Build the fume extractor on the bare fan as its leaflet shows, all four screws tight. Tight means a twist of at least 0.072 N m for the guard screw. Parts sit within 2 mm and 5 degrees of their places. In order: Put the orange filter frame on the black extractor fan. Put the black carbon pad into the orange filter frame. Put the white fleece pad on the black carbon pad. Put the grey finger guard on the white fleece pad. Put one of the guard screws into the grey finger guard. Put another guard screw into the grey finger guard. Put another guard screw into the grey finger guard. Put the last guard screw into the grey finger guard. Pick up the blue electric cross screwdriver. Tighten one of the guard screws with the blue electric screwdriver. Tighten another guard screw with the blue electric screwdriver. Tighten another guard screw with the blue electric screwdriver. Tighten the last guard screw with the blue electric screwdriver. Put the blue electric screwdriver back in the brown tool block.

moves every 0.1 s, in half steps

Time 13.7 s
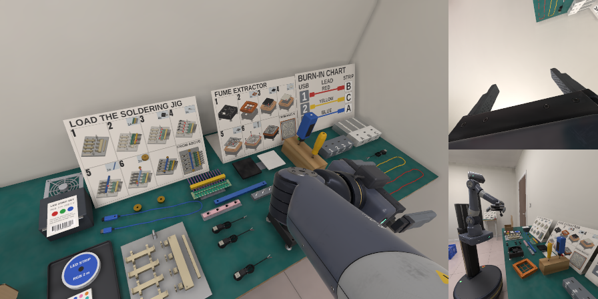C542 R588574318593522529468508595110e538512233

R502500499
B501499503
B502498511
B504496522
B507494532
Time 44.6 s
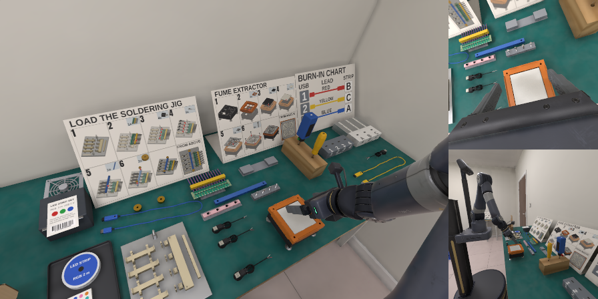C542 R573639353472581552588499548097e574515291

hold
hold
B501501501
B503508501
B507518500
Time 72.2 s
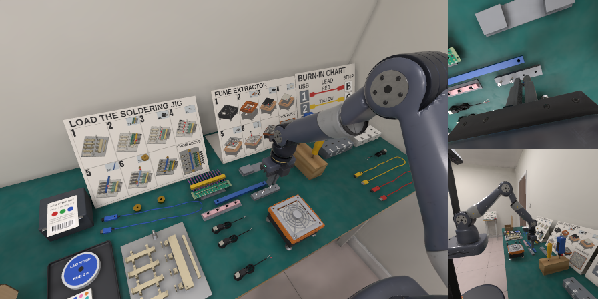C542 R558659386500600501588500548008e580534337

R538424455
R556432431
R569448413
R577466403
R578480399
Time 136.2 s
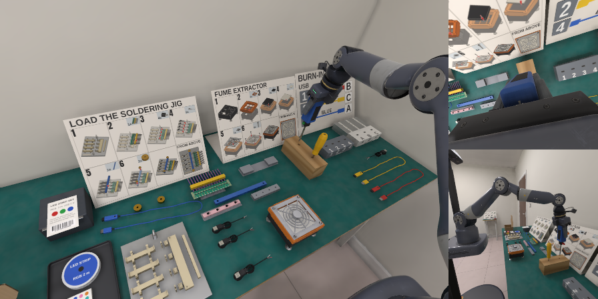C542 R593615440487597523588500548042e605537345

R510518491501500498500
R507522494
R501518496
R500512496
hold
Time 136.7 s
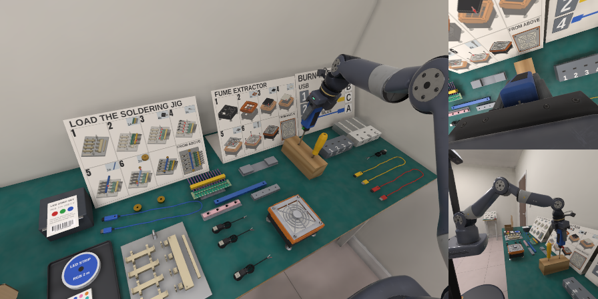C542 R594620439488597523588499547042e606537345

hold
R501496498
hold
R501500498
R501514496
R501532496
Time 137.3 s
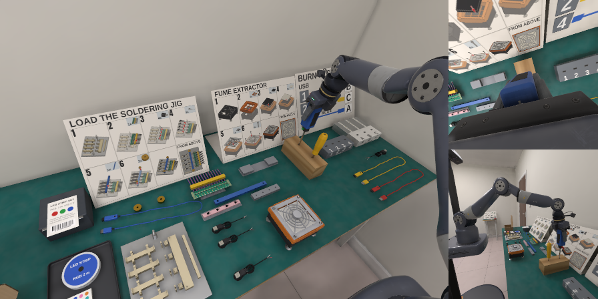C542 R594621439488597523588499547042e606538345

R501552496
R501574496
R501544498
R501524496500500500520
R501510496
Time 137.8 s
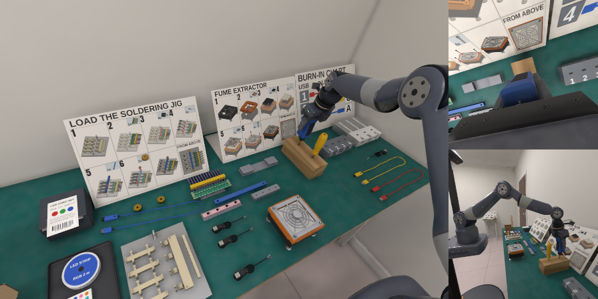C542 R594633440488596523588499547045e606543348

hold
hold
hold
hold
R503478493
R505452487
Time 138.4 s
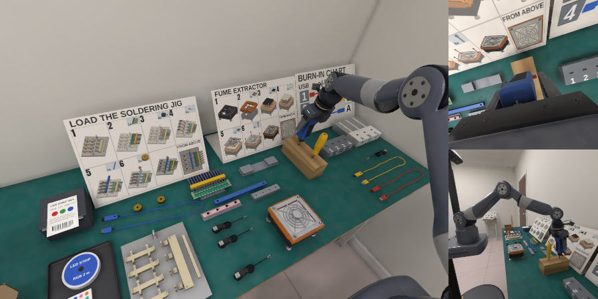C542 R595633439488597523588500547062e606542348

R509428482
R513414477500500500512
R519416467
R522428459500500500523
R525448456
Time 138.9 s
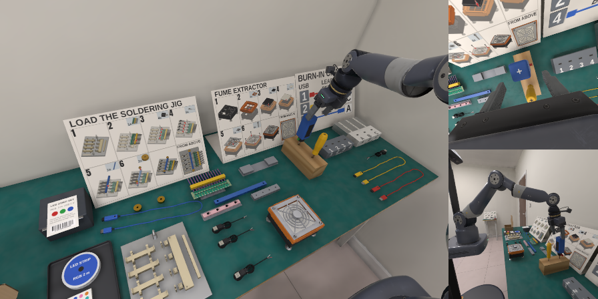C542 R598612431488596524588499547082e608528338

R526462454500500500521
R524468453
R523470455498500499513
R520476463
R514482473
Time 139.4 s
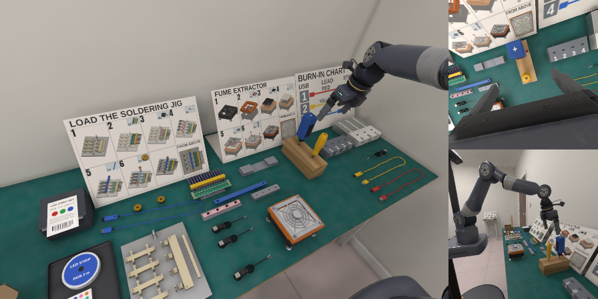C542 R605604420488597523588499547110e610517327

R508490486
hold
hold
hold
hold
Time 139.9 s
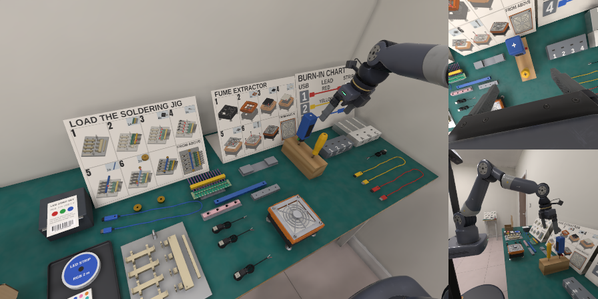C542 R605603419488597523588499547110e611516326

hold
hold
hold
hold
hold
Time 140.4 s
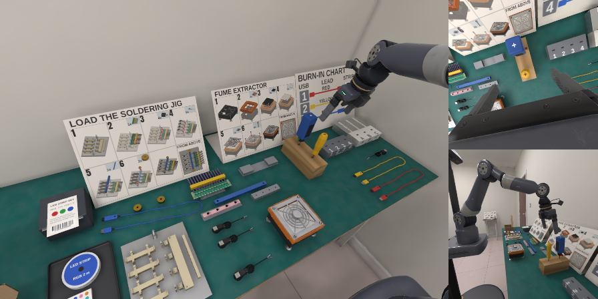C542 R605603419488597523588499547110e611516326

done
